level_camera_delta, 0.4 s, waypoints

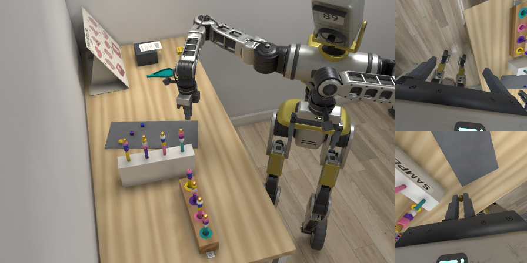R -55 937 1071, 1 100 0, 27 0 96, 12. L 317 773 764, 0 100 0, -96 0 28, 110. Base. Camera 1113, -1 69 72, 100 2 0

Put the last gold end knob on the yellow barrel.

R534478420499437500496 L500500500 B500500500
